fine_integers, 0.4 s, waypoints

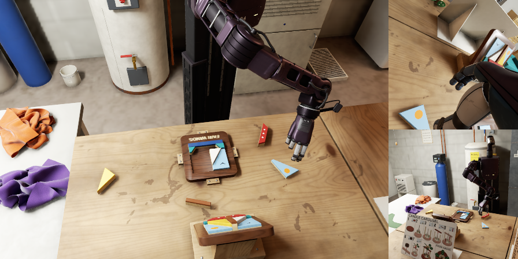R 567 -84 146, 0 0 -100, 64 -77 0, 59, tips 12 3 105, 20 75 105, 5 75 105, -9 34 55, -18 33 50. Base. Camera 858 -613 874, -55 30 -78, 47 88 0
56732,-8362,14639,-29548,-10610,-8,5868,1230,341,10464,2022,7461,10494,513,7478,10515,-868,3411,5540,-1824,3302,4964,0,0,0

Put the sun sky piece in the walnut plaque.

57137,-7985,5034,-30141,-8973,-13,5796,1235,349,10466,2022,7478,10493,509,7431,10517,-876,3362,5551,-1797,3302,4962,-9,-20,-1
